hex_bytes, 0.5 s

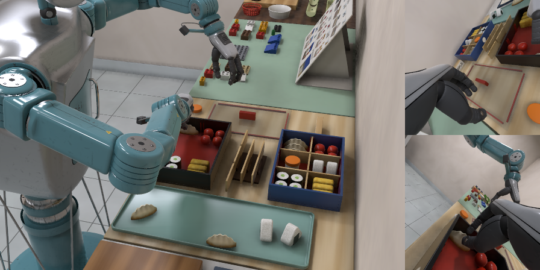R -53 739 1175, 12 92 37, 21 -39 90, 2, tips 16 34 124, 16 59 125, 6 44 70. L 65 679 1337, 0 100 0, -72 0 69, 40, tips 15 -20 124, 21 -74 125, 4 -74 125. Base. Camera 1590, 0 55 83, 100 1 0

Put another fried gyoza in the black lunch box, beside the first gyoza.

7F984D74E7F97E97F7FA88008008008008008008017FF82180080080080080080095E800800800800800800800800800800800800
